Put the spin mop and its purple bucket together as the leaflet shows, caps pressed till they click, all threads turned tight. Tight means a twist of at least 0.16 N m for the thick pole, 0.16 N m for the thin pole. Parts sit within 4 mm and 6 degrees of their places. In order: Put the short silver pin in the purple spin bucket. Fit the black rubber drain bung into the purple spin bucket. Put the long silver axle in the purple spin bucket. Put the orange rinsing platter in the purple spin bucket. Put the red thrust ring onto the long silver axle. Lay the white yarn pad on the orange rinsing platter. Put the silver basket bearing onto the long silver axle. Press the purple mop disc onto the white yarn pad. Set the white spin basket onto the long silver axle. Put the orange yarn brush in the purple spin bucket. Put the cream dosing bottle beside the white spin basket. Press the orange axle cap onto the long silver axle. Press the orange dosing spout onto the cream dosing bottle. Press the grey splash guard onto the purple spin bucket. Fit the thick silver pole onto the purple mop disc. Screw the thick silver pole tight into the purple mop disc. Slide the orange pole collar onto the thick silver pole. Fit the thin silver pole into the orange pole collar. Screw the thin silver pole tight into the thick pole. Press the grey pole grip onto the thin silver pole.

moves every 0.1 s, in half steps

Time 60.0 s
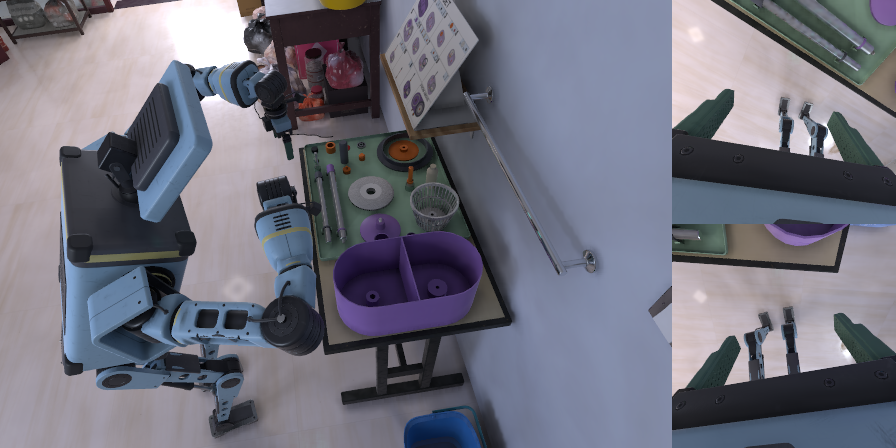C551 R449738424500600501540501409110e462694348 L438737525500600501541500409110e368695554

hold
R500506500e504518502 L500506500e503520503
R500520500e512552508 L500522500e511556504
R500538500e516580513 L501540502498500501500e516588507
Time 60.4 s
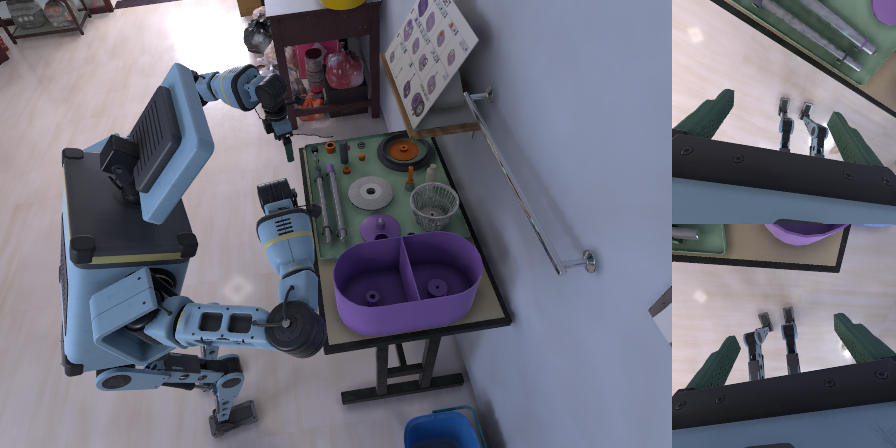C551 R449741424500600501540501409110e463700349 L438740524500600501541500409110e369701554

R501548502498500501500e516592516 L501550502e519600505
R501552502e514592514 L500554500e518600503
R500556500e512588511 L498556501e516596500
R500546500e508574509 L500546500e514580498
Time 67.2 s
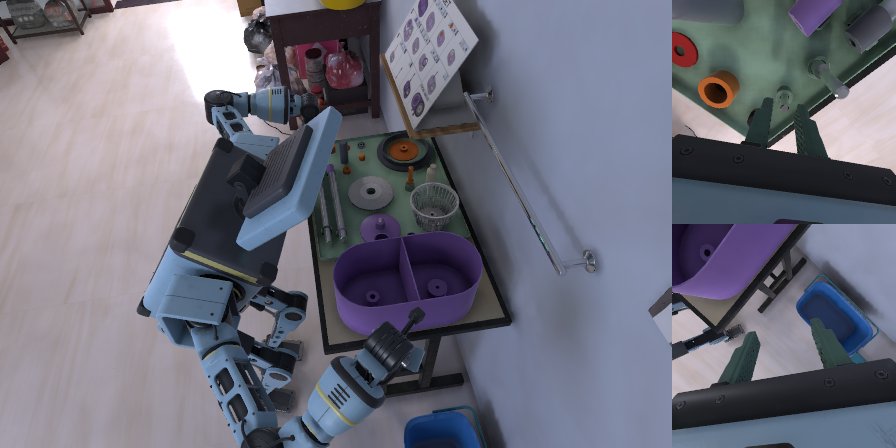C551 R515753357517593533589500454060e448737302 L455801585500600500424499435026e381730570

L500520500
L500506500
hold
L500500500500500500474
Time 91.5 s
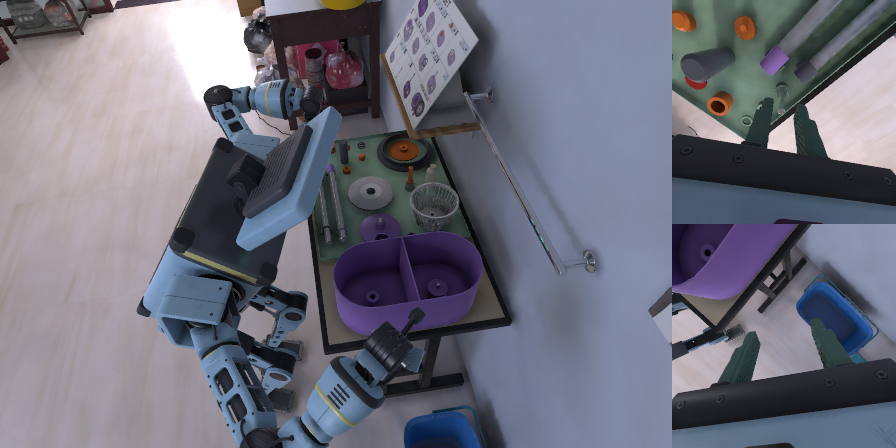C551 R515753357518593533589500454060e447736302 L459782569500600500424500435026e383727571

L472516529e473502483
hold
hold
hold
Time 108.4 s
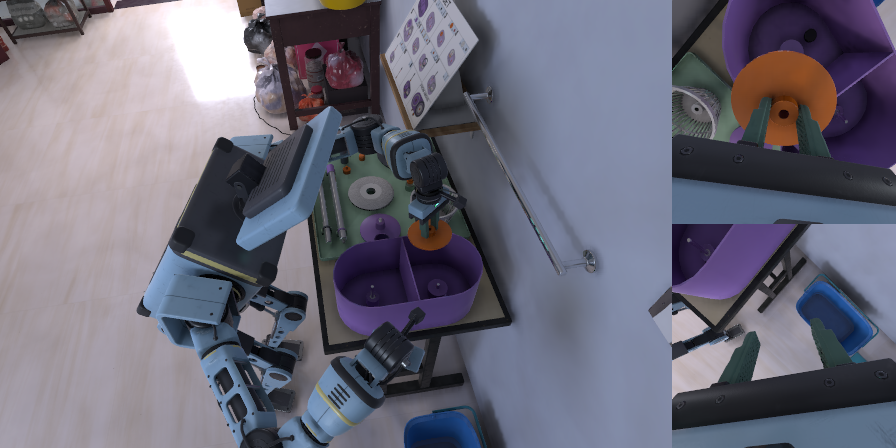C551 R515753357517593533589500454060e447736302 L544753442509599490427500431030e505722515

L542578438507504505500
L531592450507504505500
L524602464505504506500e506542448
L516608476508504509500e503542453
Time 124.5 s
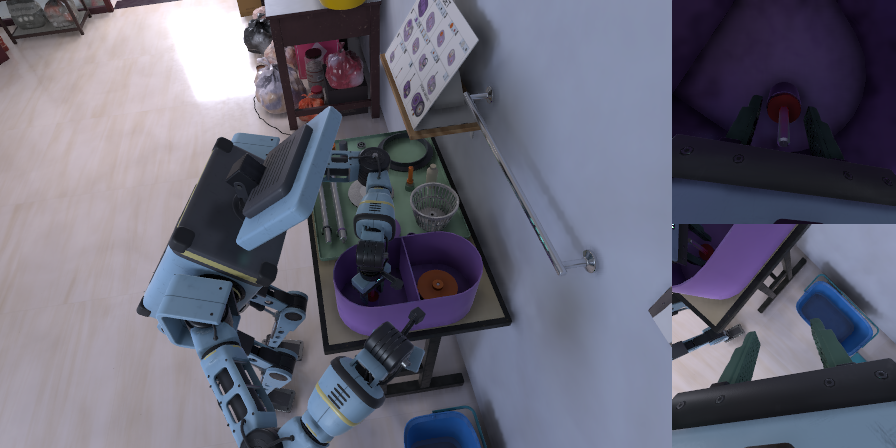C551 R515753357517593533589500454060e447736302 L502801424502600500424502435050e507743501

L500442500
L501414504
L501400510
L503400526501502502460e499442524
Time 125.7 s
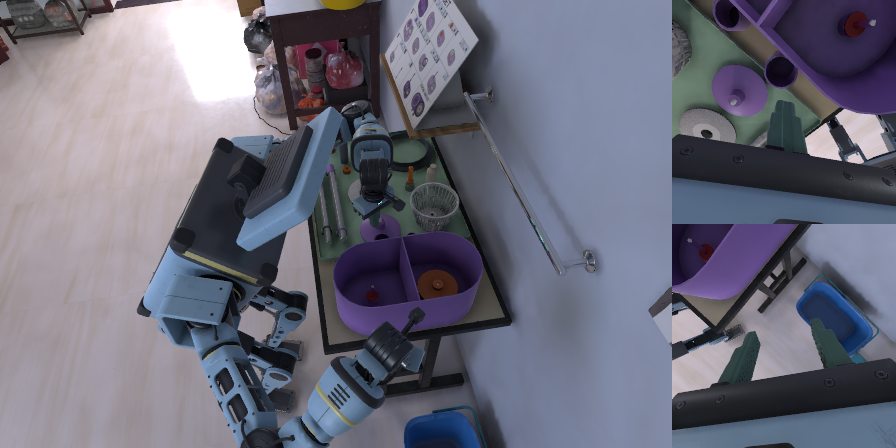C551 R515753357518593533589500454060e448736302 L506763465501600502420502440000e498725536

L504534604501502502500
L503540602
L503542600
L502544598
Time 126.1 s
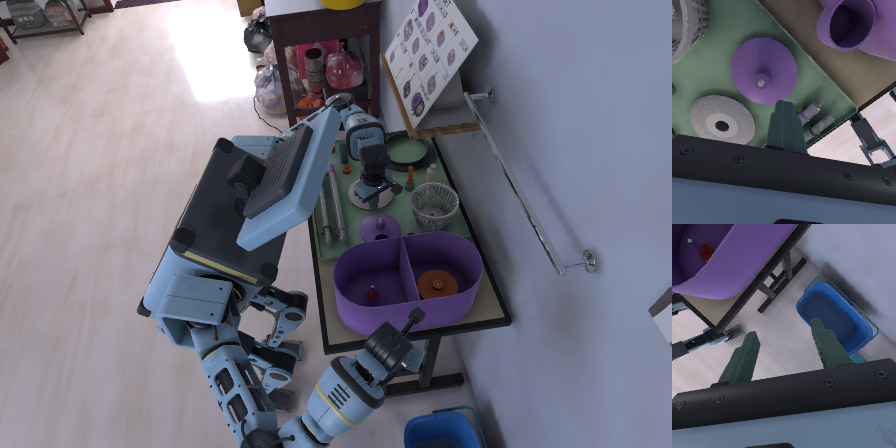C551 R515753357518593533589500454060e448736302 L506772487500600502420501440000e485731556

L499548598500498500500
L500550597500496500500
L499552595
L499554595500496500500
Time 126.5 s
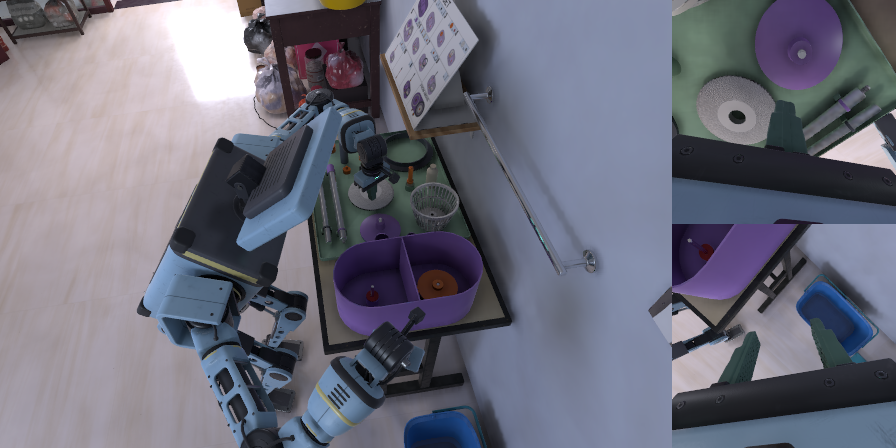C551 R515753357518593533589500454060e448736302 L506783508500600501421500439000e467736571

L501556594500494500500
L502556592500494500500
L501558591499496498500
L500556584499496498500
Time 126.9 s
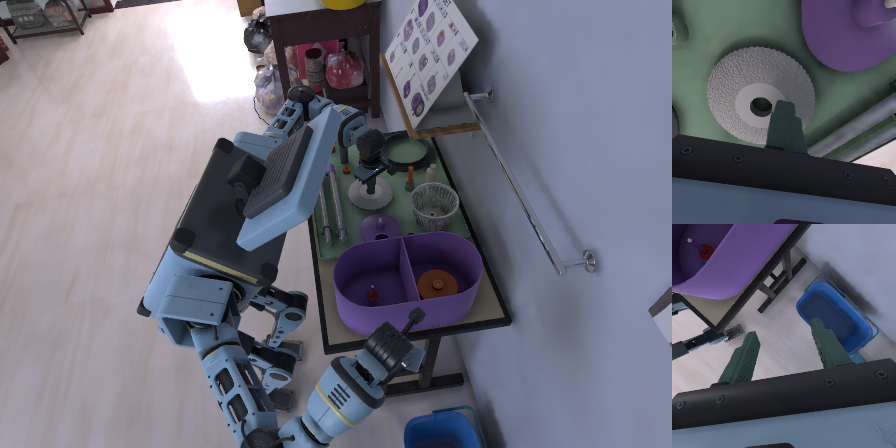C551 R515753357518593533589500454060e448736302 L506796528500600500423500436000e450736578

L500550571
L499536548
hold
L500502503
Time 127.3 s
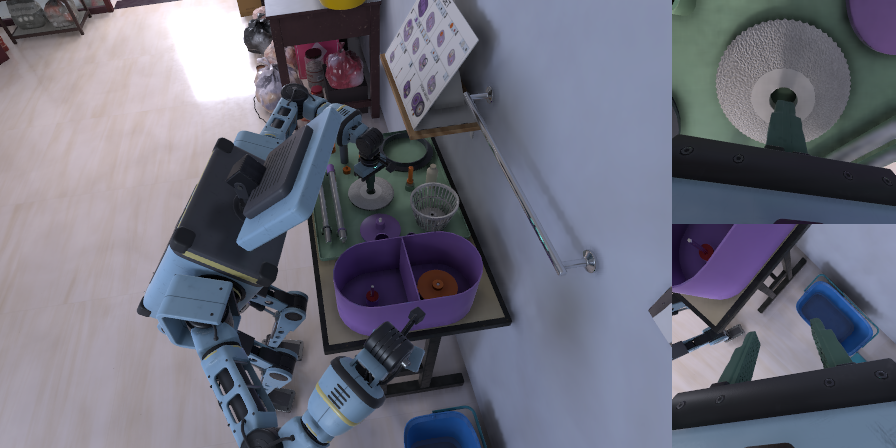C551 R515753357518593533589500454060e448736302 L506802537500600500424500435000e444735580

hold
L500500500
L500508500
L503524500
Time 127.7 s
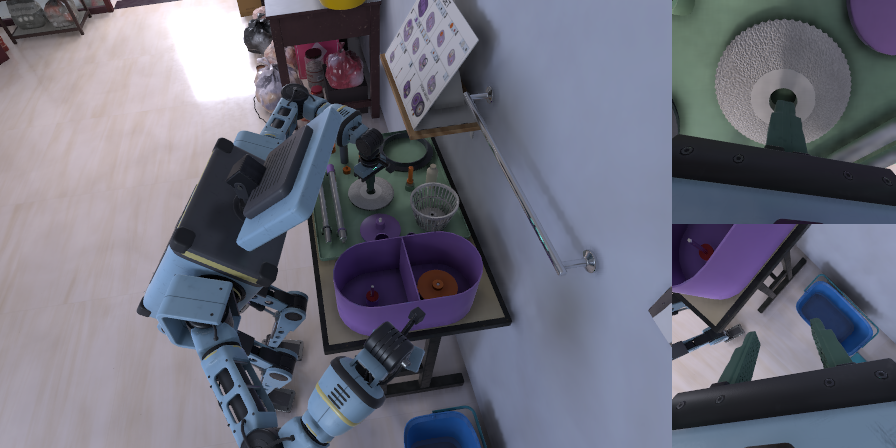C551 R515753357518593533589500454060e448736302 L506803537500600500424500435000e444735580

L503530500
L502524499
L500512500
hold
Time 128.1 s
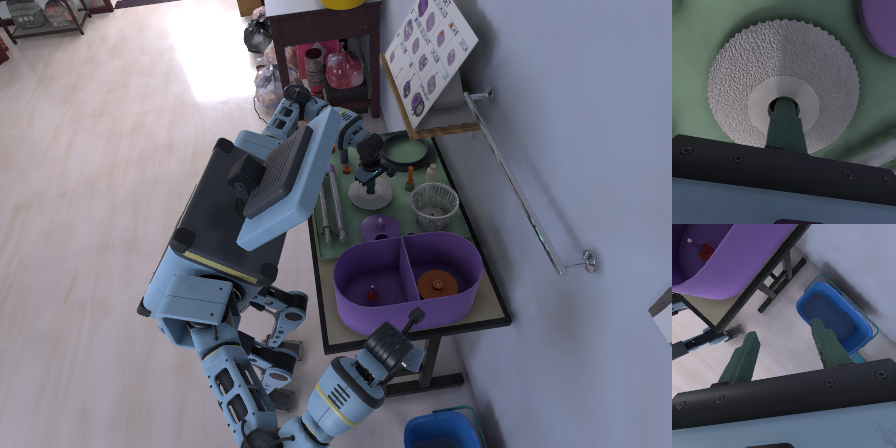C551 R515753357518593533589500454060e448736302 L507808537500600500424500435000e445736580

L500500500500500500522
hold
hold
hold
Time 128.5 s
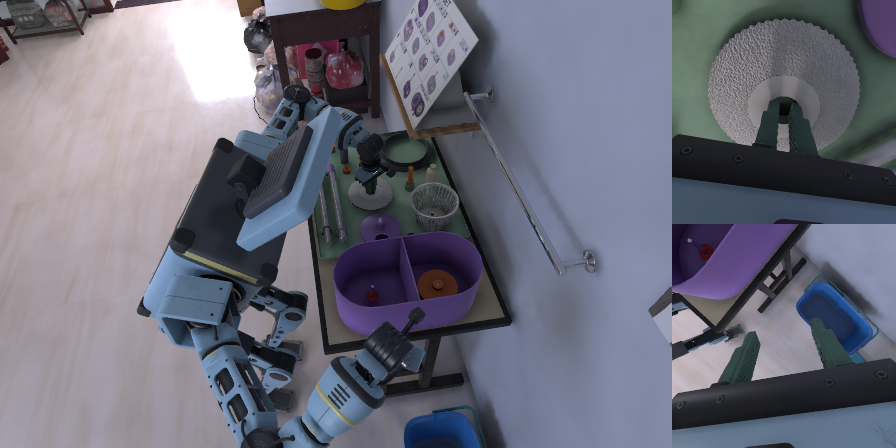C551 R515753357518593533589500454060e448736302 L507808536500600500424500435013e445736580

hold
hold
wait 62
L500468494
L503434482
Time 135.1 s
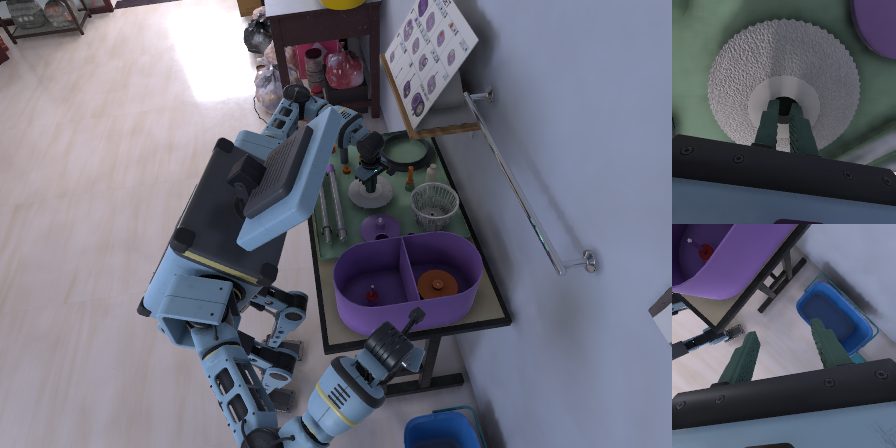C551 R515753357517593533589500454060e448736302 L507803536500600500424500435014e445736580

L507420462499500498500
L514420442499502496500
Re499500498 L519424429498502491500e544492487
L522428424495502488500
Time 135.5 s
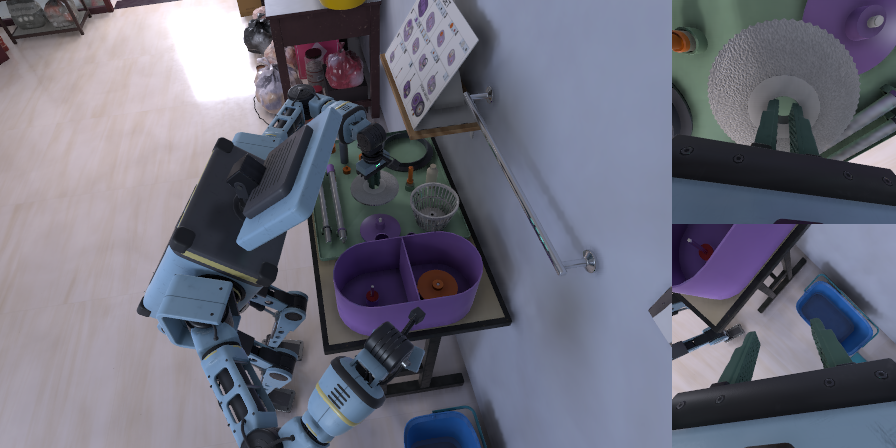C551 R515753357517593533589500454060e448736302 L510786523505600499423503436014e451735578

L524432420494504487500
L527438417495504488500
L531440416497504490500
L537442417495504491500
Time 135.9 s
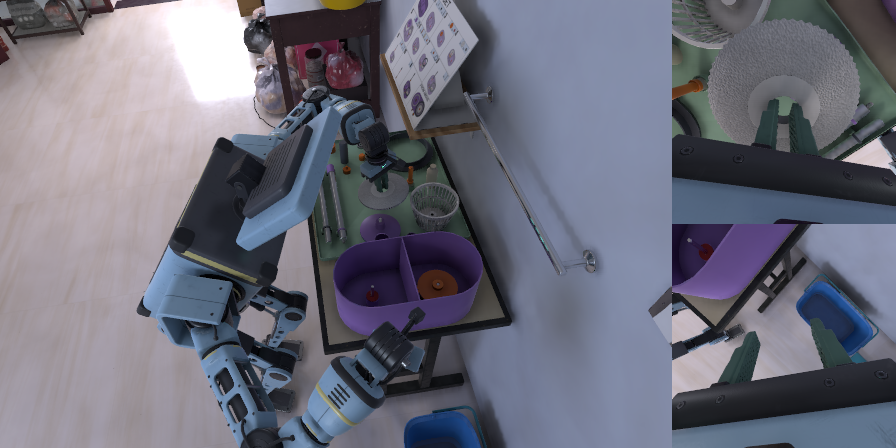C551 R515753357517593533589500454060e448736302 L516772505514599495422508438014e465733572

L540446414495502491500e577478448
L541448416496502493500
L544452416498502494500
L547458416
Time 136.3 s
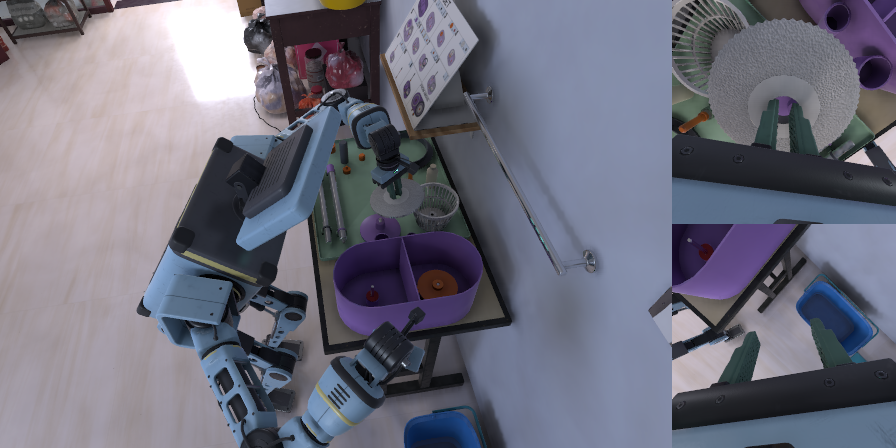C551 R515753357517593533589500454060e448736302 L526761486518598493421510439014e482729559

L551462415499500496500
L553464414
L554468412
L556474414e547476413
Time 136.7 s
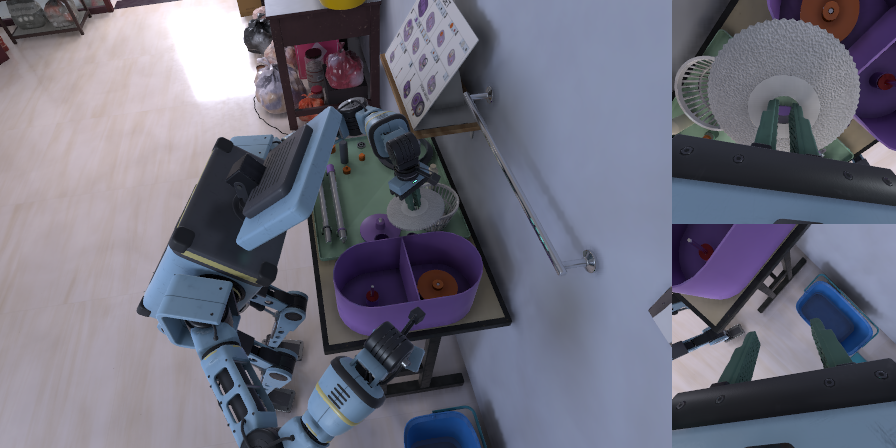C551 R515753357517593533589500454060e448736302 L537753467519598493422511439014e496725541

L556484414498500501500e542478410
L556490411500500503500
L552500409501500504500
L545512407501498504500
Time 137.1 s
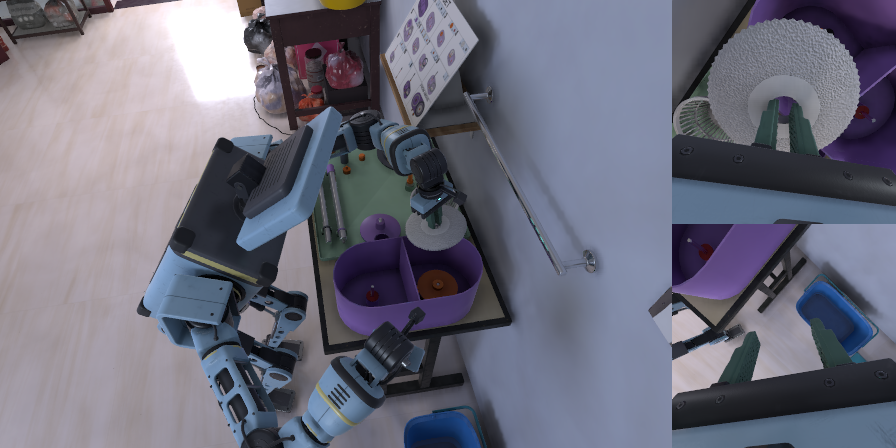C551 R515753357517593533589500454060e448736302 L549752448516598494421509439014e504721519

L533536415502498506500
L521560425502498506500
L509584445504498507500e506530445
L502598465503496510500
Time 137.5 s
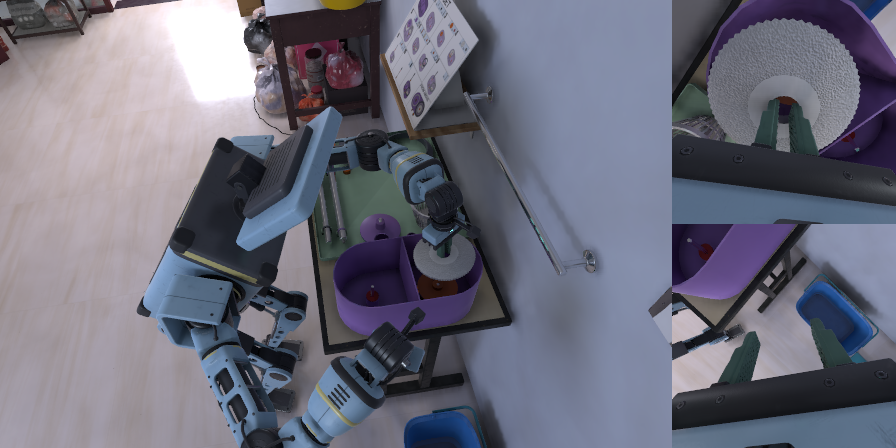C551 R515753357518593533589500454060e448736302 L552766433510599497422506438014e507725501

L499604480503496510500
L498606488503496510500
L496596495505496512500
L496578498503496510500
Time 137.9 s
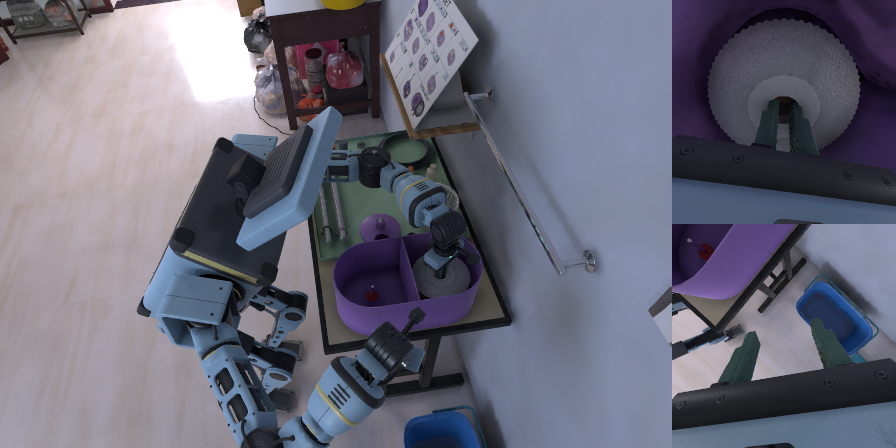C551 R515753357517593533589500454060e448736302 L552788431502600500424501435014e507736495

L497544500
L498516501500500503500
hold
hold
hold
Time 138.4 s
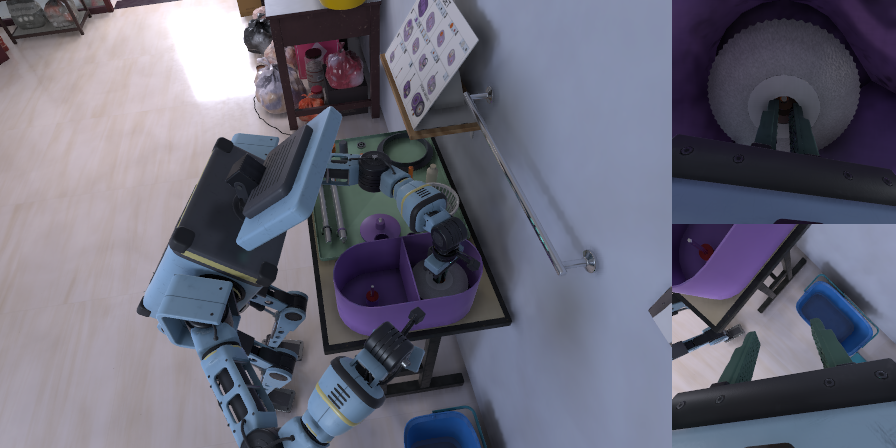C551 R515753357518593533589500454060e448736302 L552791431500600500424500435014e507740494

L500498500
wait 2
L500506500
L500514500
L500516500
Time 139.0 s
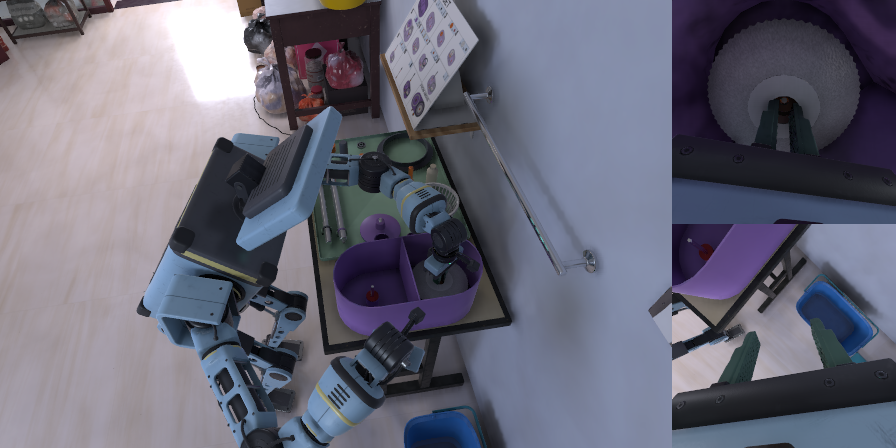C551 R515753357517593533589500454060e448736302 L552793431500600500424500435014e507740494

L500514500
L500514500
L500514500
hold
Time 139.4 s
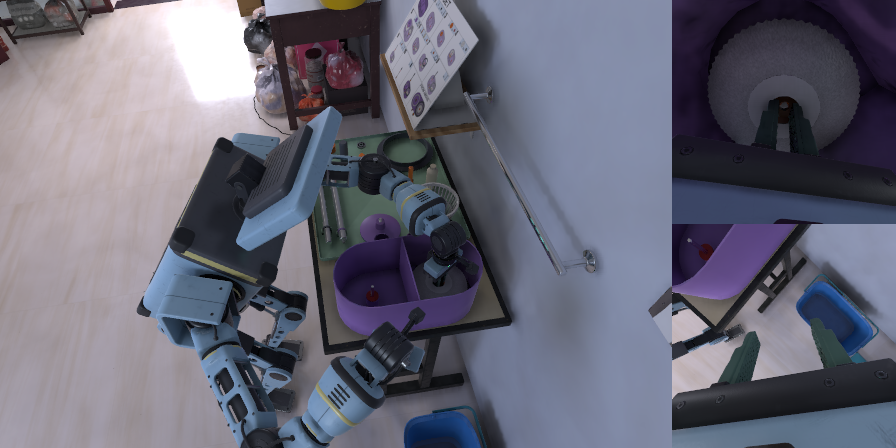C551 R515753357517593533589500454060e448736302 L552796431500600500424500435014e507742493

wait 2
L500500500
L500502500
L500506500e502494499
hold
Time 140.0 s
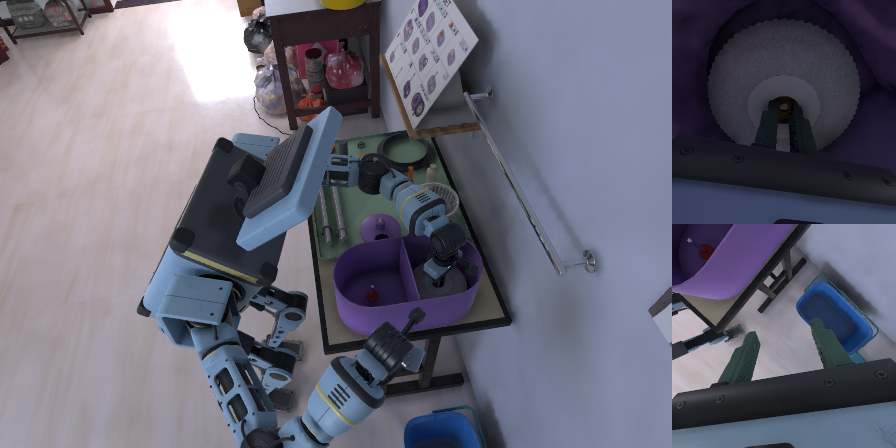C551 R515753357517593533589500454060e448736302 L552797431500600500424500435014e507742493

hold
hold
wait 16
L500500500500500500493
L500500500500500500493
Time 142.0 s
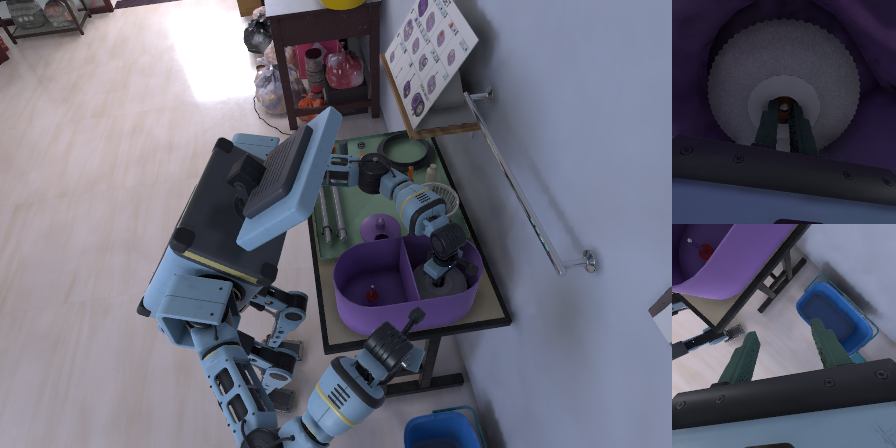C551 R515753357517593533589500454060e448736302 L552797431500600500424500435009e507742493

L500498500500500500491
hold
hold
L498472501
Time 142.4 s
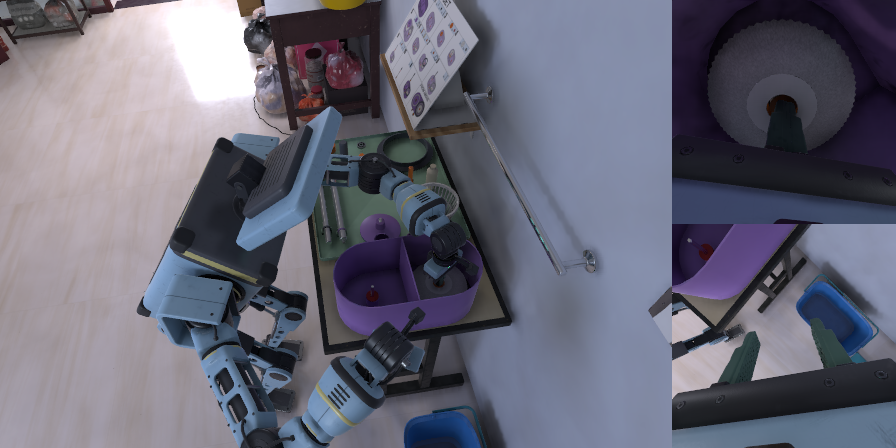C551 R515753357518593533589500454060e448736302 L552797431500600500424500435000e507741493

L498434504500502497540
L494406515500504494540
L489398527500504494540
L482404544500504494533e498450557
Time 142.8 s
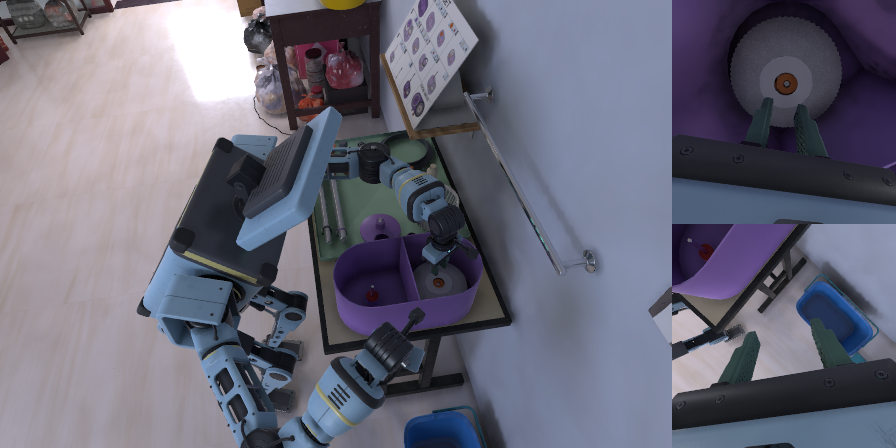C551 R515753357518593533589500454060e448736302 L550779434503600500423502436033e508733499

L474416559500504494500
L467432575500504494500
L460446586500504494500
L455464593
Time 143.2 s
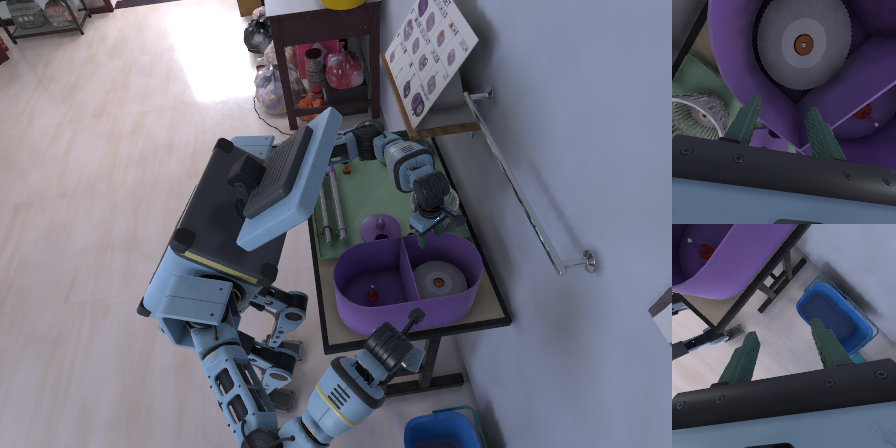C551 R515753357518593533589500454060e448737302 L543763449508600500421506439052e505726517

L453476597500502497500e467490604
L453490600500502497500
L452500601502502499500
L450510599
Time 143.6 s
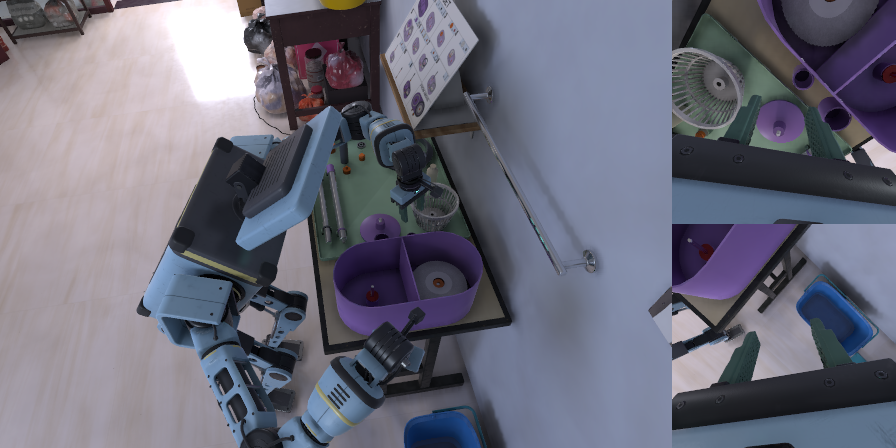C551 R515753357518593533589500454060e447736302 L533760471511599500420509440052e497726539

L450514599500502500500
L453522600
L455526598
L456532597
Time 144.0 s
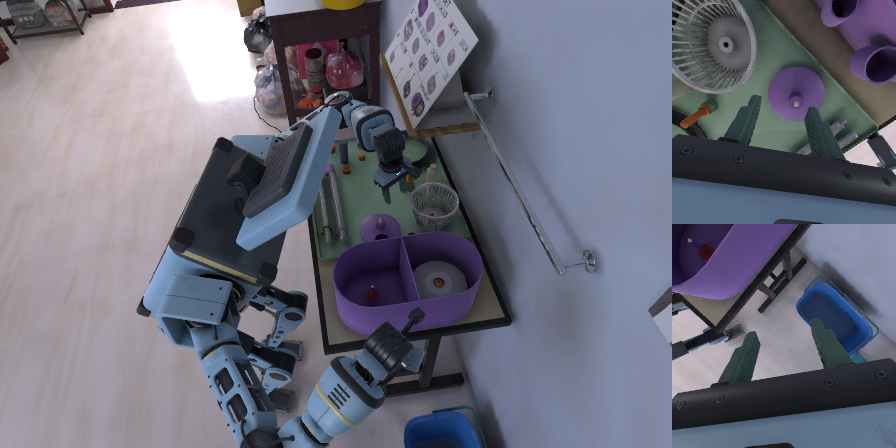C551 R515753357518593533589500454060e447736302 L523764492511599499420509441052e482730559

L458536596502500499500
L463536596
L467536598501500502500
L473536601
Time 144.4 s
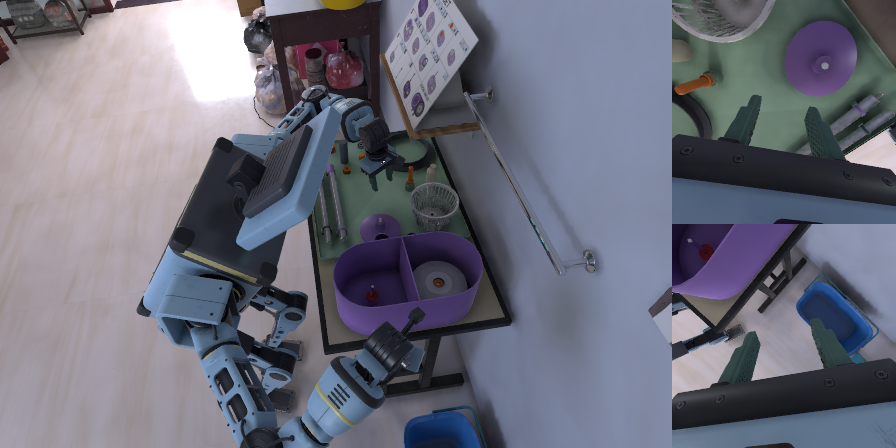C551 R515753357518593533589500454060e447736302 L514772513512599500420509441052e462733573

L479536602500498503500
L483534604500498503500
L485534607501498504500
L487534605501498504500
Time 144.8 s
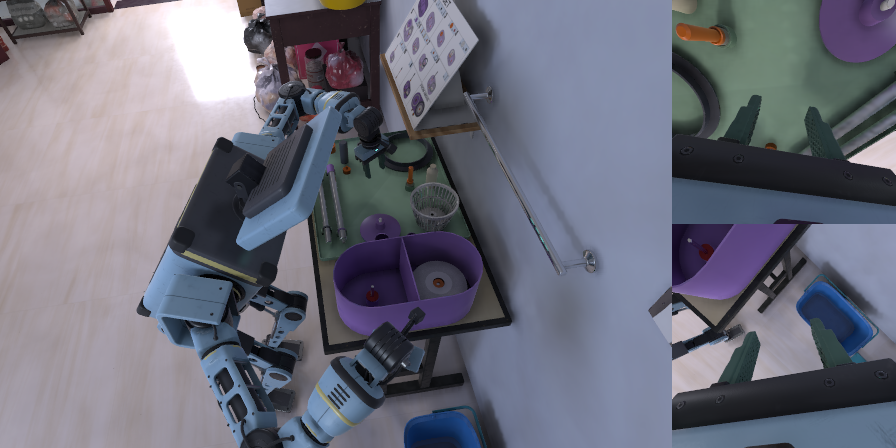C551 R515753357518593533589500454060e448736302 L510780536509600500420507440052e442733580

L488534604501498504500e438498513
L485532604501498504500e445502510
L485532604500496503500e454500505
L485534604501496504500e466498503
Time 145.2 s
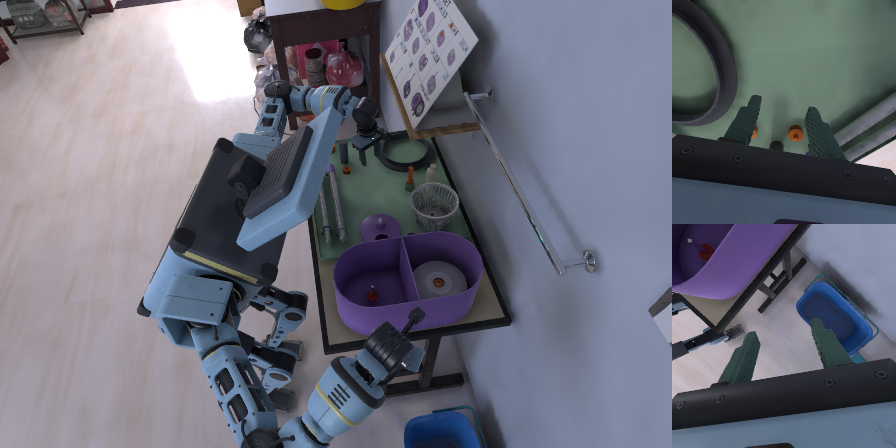C551 R515752357518593533589500454060e448736302 L507787559506600499421505439052e430732582

L485536604502496506500
L485534604500496506500
L485534604500496506500
L485536604501496504500
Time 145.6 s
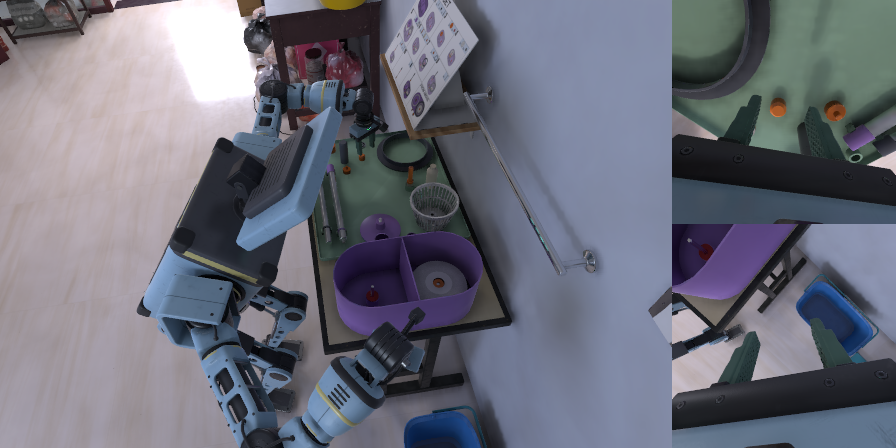C551 R515753357518593533589500454060e448736302 L504795582502600499423501436052e426732582

L486538601
L487536590501498502500
L488534576
L495524546
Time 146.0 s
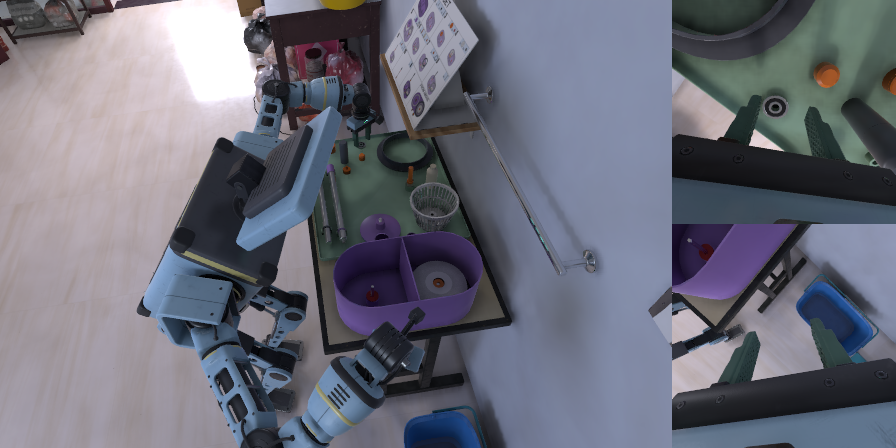C551 R515753357518593533589500454060e448736302 L501803601500600499424499435052e428732582

L500510518
hold
hold
L500500500
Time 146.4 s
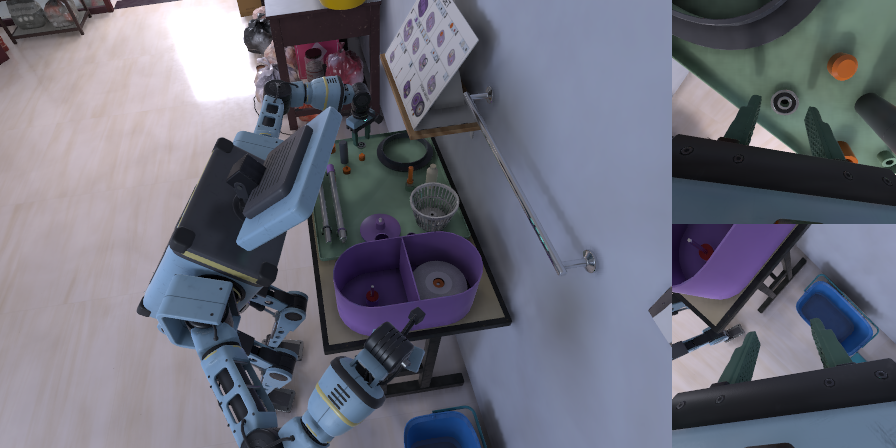C551 R515753357518593533589500454060e448736302 L501805604500600500424500435052e429732582

hold
L500506500
L497520500
L497532500
L497528500
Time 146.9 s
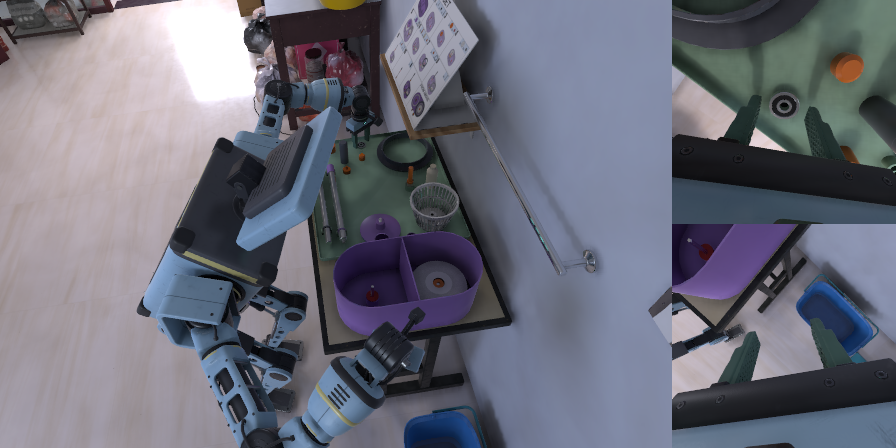C551 R515753357518593533589500454060e448736302 L500808604500600500424500435052e429732582

L500518500
hold
hold
L500500500500500500460
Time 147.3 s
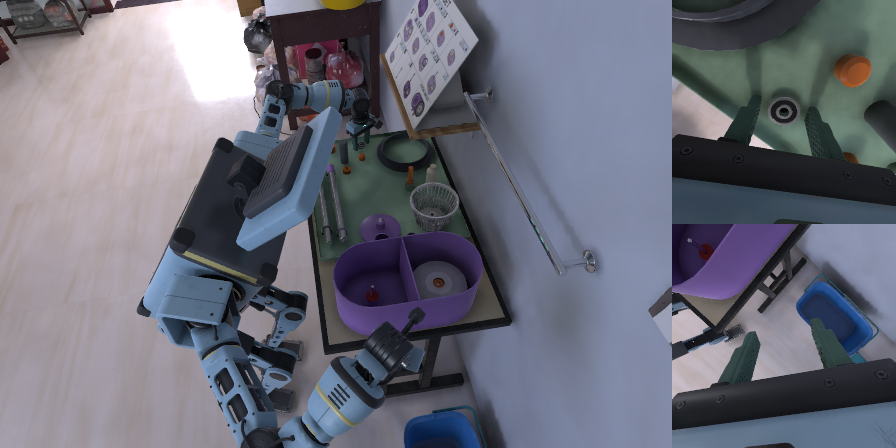C551 R515753357518593533589500454060e448736302 L500811604500600500424500435052e430732582

L500500500500500500460
L500500500500500500460
L500500500500500500490
L500500500500500500490
L500500500500500500490
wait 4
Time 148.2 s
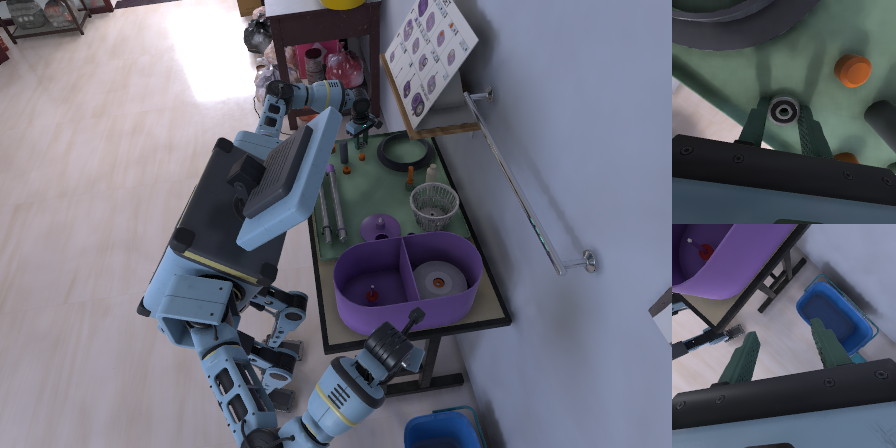C551 R515753357517593533589500454060e448736302 L500811604500600500424500435034e430732582

L499468490e488500502
L501438476e479502502
L503426451500502500500
L505430428497504500500
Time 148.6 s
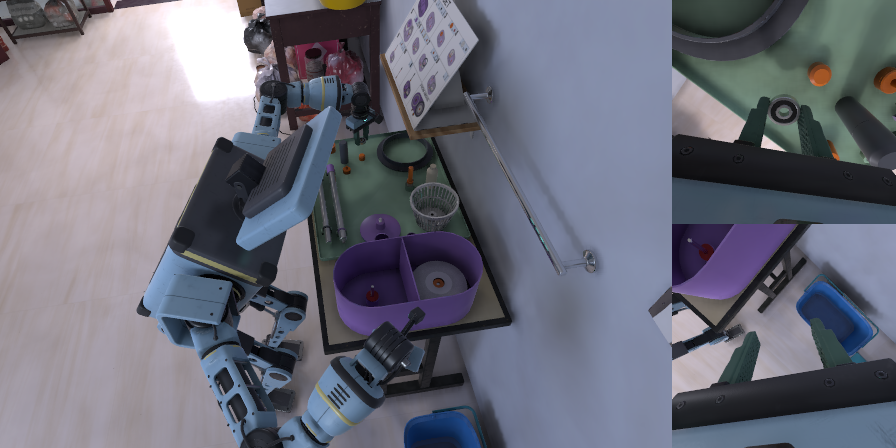C551 R515753357518593533589500454060e448736302 L501798596501600500423500436034e426732582

L504438415497504500500
L504442408497504500500
L504446405496504501500
L504452402496504501500
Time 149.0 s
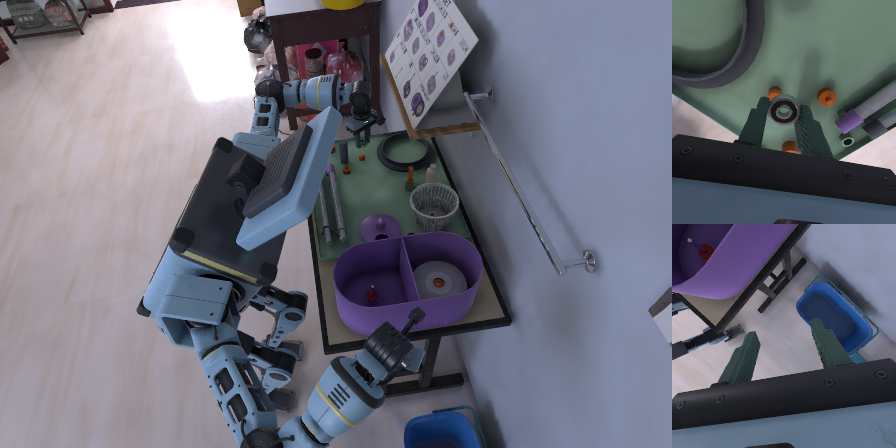C551 R515753357517593533589500454060e448736302 L501786576501600498421499438034e424731582

L506458398496504501500
L504460400
L505464397497502500500
L503470395497502500500
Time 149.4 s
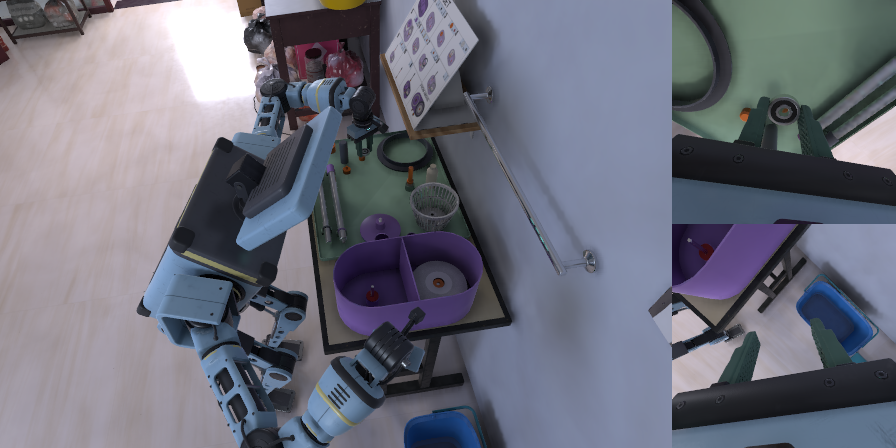C551 R515753357517593533589500454060e448736302 L502777554501600497420499440034e429731582

L503474395497502500500
L503478395497502500500
L502480394497502500500
L500480395
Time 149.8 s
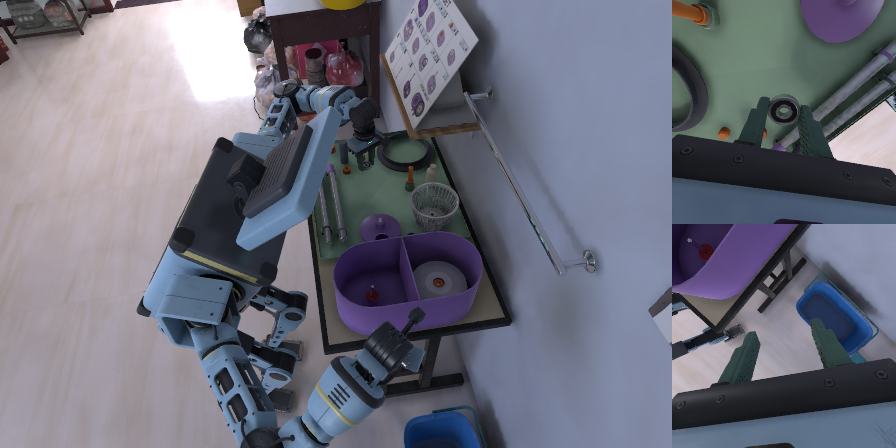C551 R515753357517593533589500454060e448736302 L503772531502600496419499441034e441732581

L500478395
Re499500498 L500474395498502501500e586498472
L500474395e590492464
L500472395e593486455
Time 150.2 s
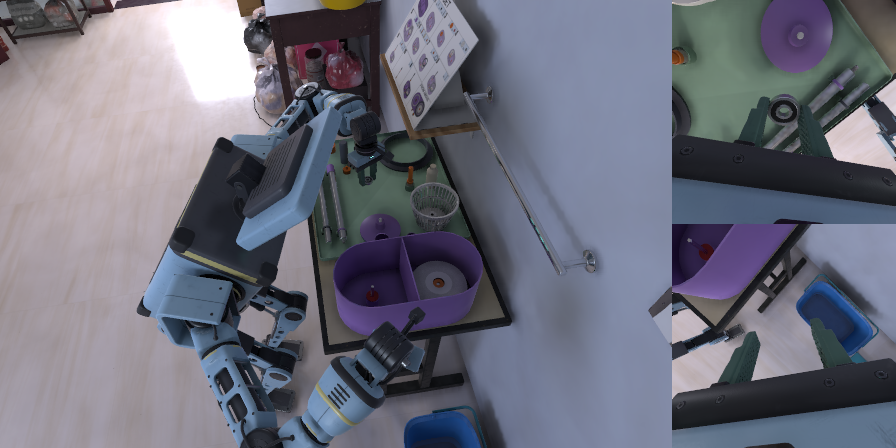C551 R515753357518593533589500454060e448736302 L503767508501600495419498441034e459732575

L500474395
L500476395500498500500
L499478396
L499482396
